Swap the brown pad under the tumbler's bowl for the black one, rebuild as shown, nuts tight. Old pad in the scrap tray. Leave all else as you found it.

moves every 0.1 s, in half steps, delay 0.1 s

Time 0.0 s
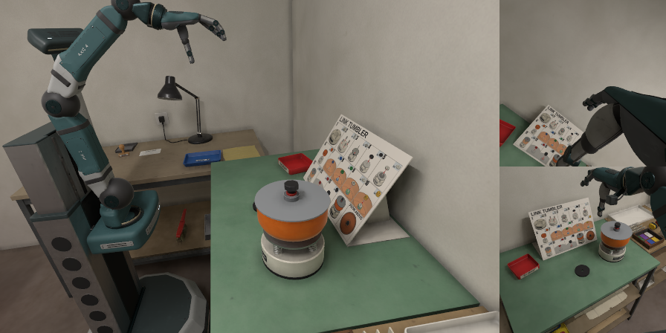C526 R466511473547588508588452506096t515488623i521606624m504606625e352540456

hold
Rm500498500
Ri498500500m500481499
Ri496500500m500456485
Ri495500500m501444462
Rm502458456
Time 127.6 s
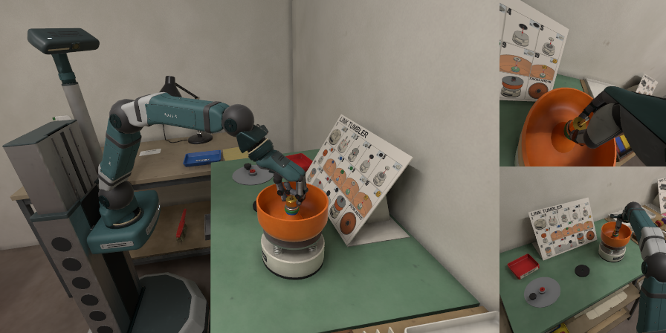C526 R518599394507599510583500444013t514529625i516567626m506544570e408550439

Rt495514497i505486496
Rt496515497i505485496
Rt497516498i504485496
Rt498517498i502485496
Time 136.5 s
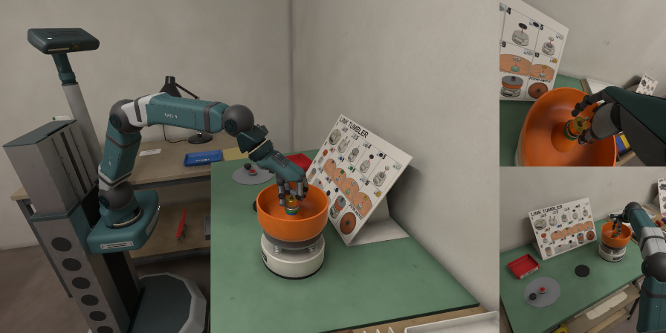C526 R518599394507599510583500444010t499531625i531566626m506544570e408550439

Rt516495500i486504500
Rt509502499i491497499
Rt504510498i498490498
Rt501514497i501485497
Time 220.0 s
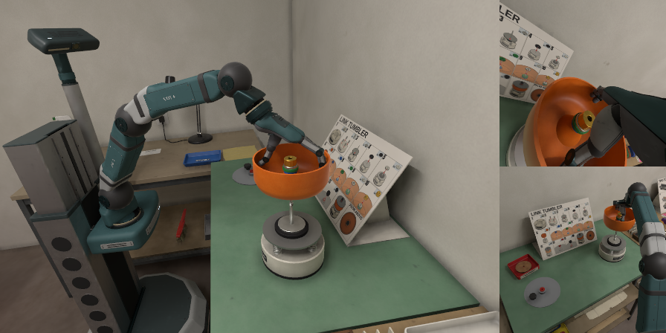C526 R517578395500600500591500459096t517477616i521630607m505626612e412552438

hold
Rm494529473
R500498500i504507493
R499504498
R499508496
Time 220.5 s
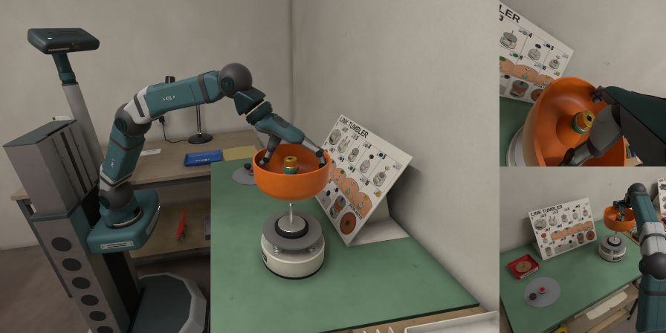C526 R517578395500600500591500459096t517477615i521630607m505626612e411552438

R499512496
R497516499i504507495
R498522501
R498526501m493530473
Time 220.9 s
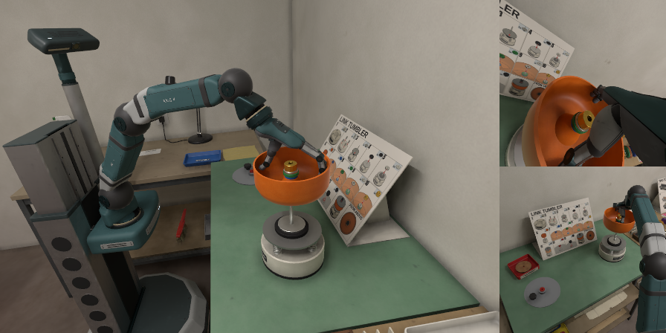C526 R517582394500600500591500458096t517477615i522630606m505626612e410552439

R500528500
R500524500t508465461i503507495
R500520500i503507496
R498514501t510465462
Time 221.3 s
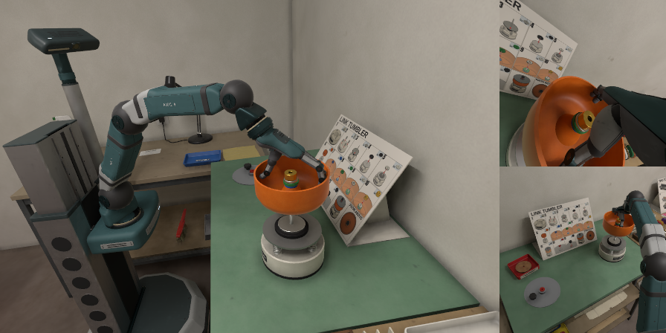C526 R517588394500600500591500458096t514477615i521630606m504626612e409551439

hold
hold
Ri505507495
R500500500
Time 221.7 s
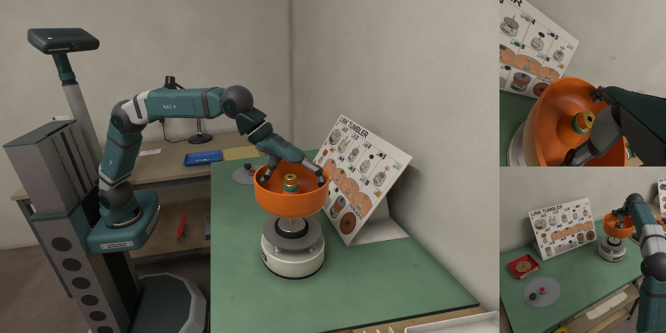C526 R517590394500600500591500458096t515477615i520630607m504626612e409551439

R501504502i505506495
R501506502t510464462
R500508500
R500508500
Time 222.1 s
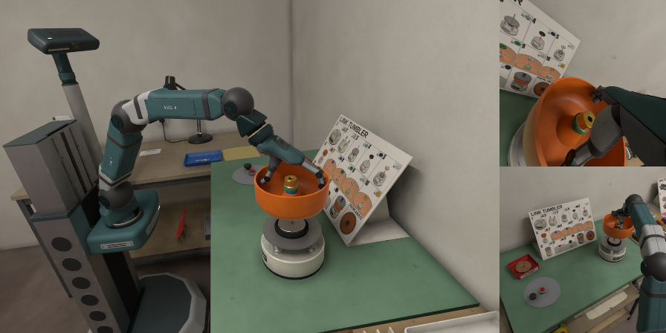C526 R517591394500600500591500458096t516477615i521630607m504626612e409551439

hold
hold
R498498501
Ri504506495
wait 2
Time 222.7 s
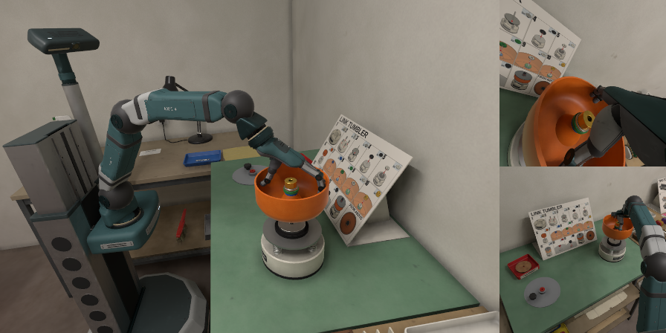C526 R517592394500600500591500458096t516477615i521630607m504626612e409550440

R500504500
R500514500
R500522500t508465462
R500528500
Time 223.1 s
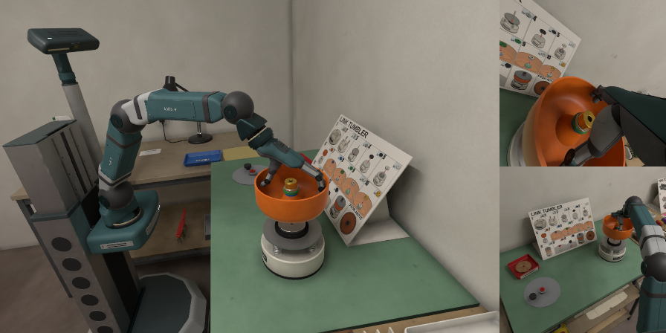C526 R517595394500600500591500458096t516477615i522630607m504626612e408550440

R498524501
R498522501
R500524500
R500524500i503506496
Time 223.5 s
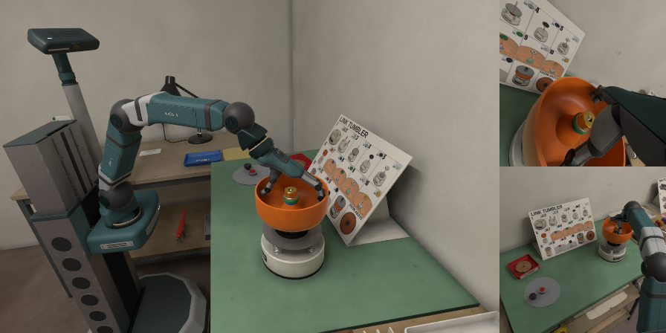C526 R517600394500600500591500458096t515477615i522630607m504626612e408550440

R500522500
R500520500t510465462
R499514498
R497508499
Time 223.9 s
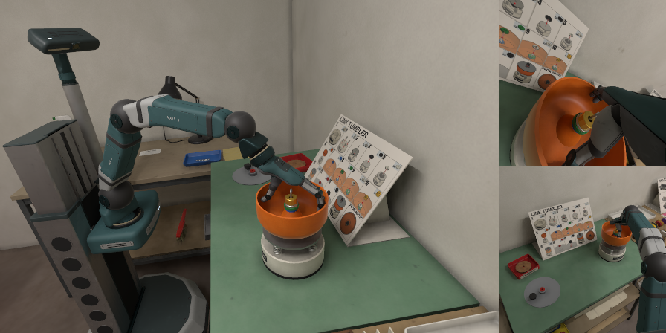C526 R517605394500600500591500458096t513477615i521630607m504626612e408550440

Rt510465462
R500500500
hold
hold
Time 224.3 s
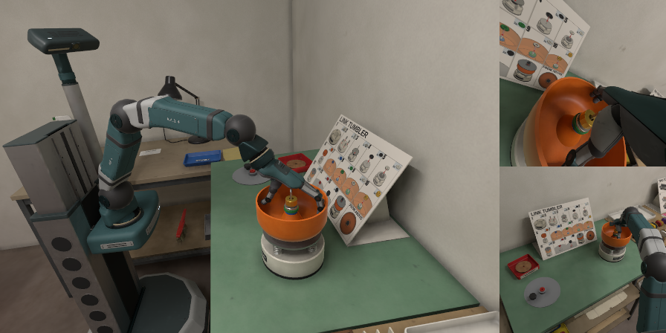C526 R517607394500600500591500458096t513477615i521630607m504626612e408550440

hold
Rt509469472i502503499m496521485
R499494498t505489496i500490509m499497506
Rt503499502i500488510m500492508
R498492501t499502502i500486510m500496503
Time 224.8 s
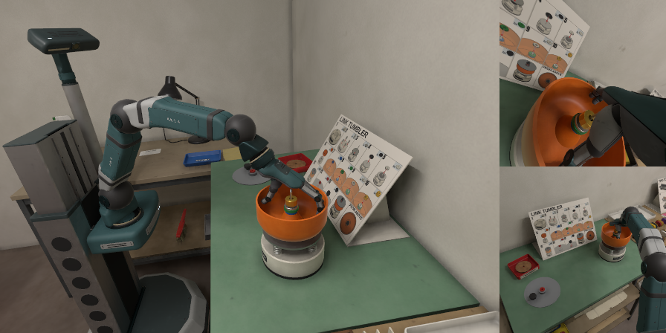C526 R517606394500600500591499458096t517475616i522623614m503622617e408550440

R497484503t498504502i500492505m501493503
R500474500t499505503i500494503m501493502
R500458500503502501500t500519506i499483505m500487504
R499446498504506499500t500498498i500500501m500499501
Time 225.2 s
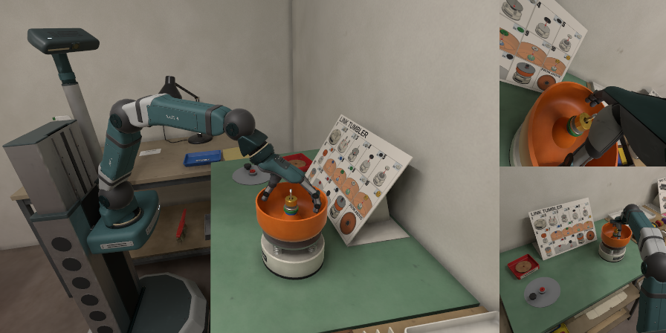C526 R517600394500600500591500458096t515483620i521611620m504613620e408550440

R501444497507512496500t500500499i500502500m500501500
R503448497511516494500t500510502i500494502m500498501
R503456497511518494500t501496498i500503498m500502499
R501462497511516494500t501494498
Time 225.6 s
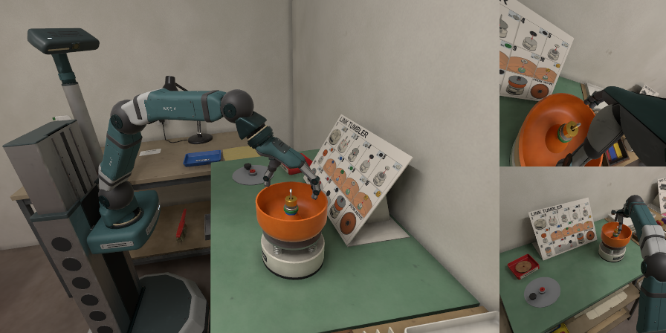C526 R517590394504600507586500449096t515489622i521606622m504611621e409551439

R501474497507512496500t500490496
R501484497503506497500m500502500
hold
R500496500500502500500
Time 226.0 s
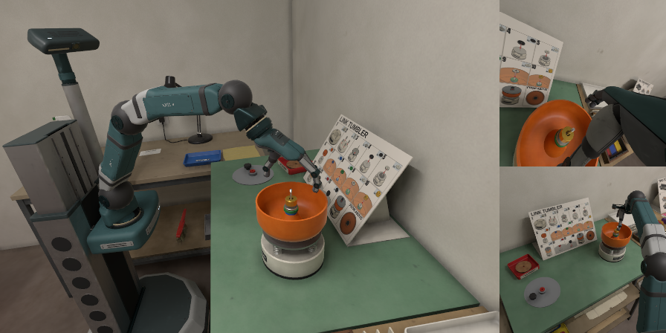C526 R518586393507599510583500444096t515480618i521614619m504615620e409551439

Rt500499500
R500500500500500500500
hold
Rt500501501i499499501m500493501
Rt500503503i497496503m500468499
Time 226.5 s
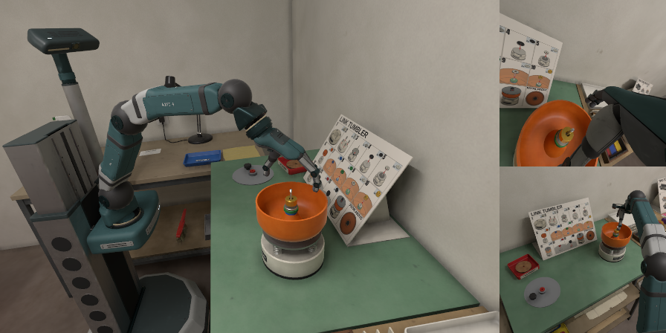C526 R518585393507599510583500444096t515479618i521614619m504614621e409551439

Rt500507504i495493504m501442481
Rt500508504i495492504m502440460
Rm502462460
Rm501486475
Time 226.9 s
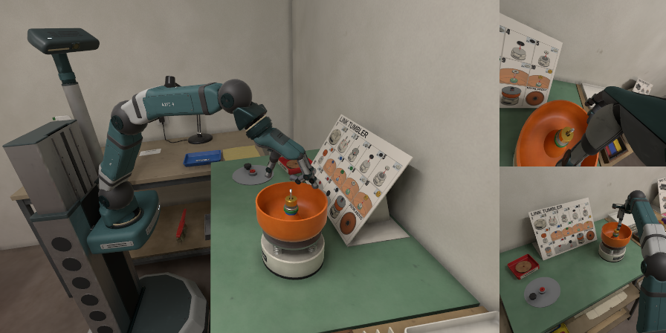C526 R518585393507599510583500444076t515486622i516607623m506547587e409551439

hold
Rm500498494
R500502500t500506502i500494502
R500512500t500512502i500489502
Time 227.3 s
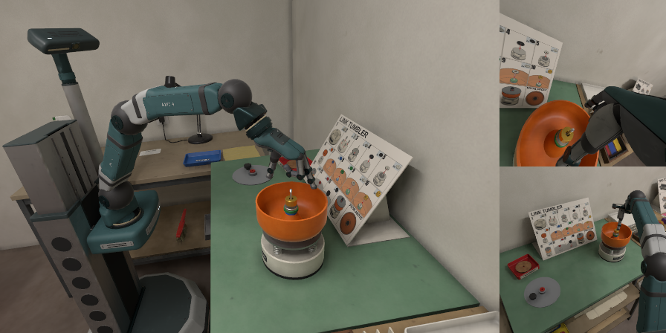C526 R518586393507599510583500444071t515488623i515605624m506544575e409551439

R498524501t500512501i500488501m500500499
R498538501t500512500i500489500
R500548500t500509499i500490499
R500548500t500511500i500488500
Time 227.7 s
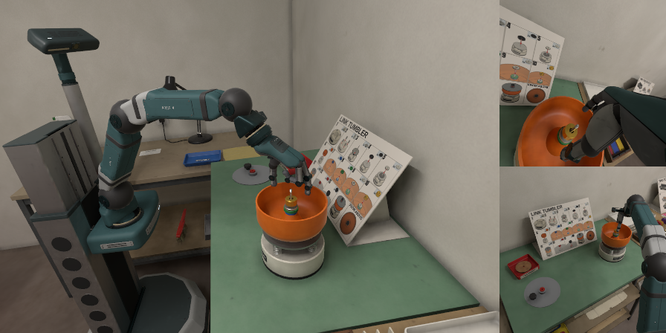C526 R517593394507599510583500444048t515504624i515589625m506543574e408550439

R500542500t500513500i500488500
R499528498t500507500i500495500
R499516498t501522497i502480497m500500497
R500508500t500502500i500497500m500501500
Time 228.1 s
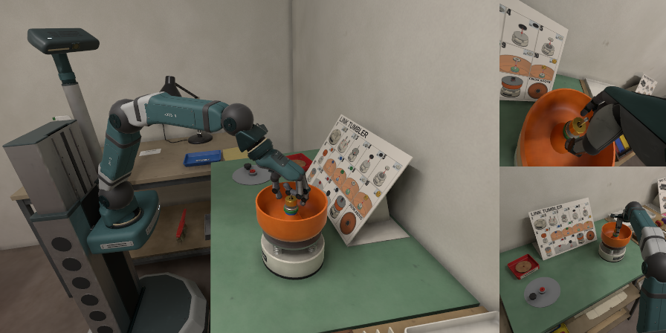C526 R517599393507599510583500444028t516517624i516576625m506543574e408550439

Ri500499500m500500501
R500500500t500494501i499507501
hold
Rt500505500i500496500
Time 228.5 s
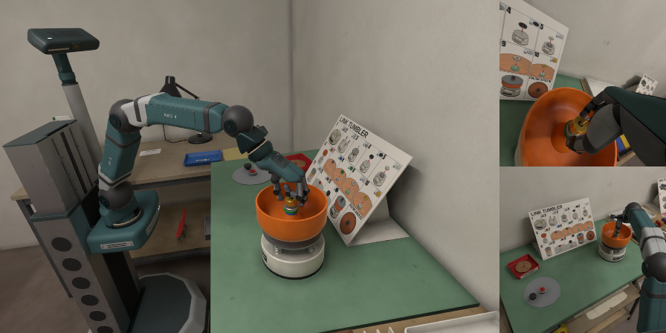C526 R517600393507599510583500444028t516517624i516576625m506543575e408550439

Rt500506500i500496500
Ri500496500
Rt499505500i499496500
Rt499504500
Rt500504500i500496500
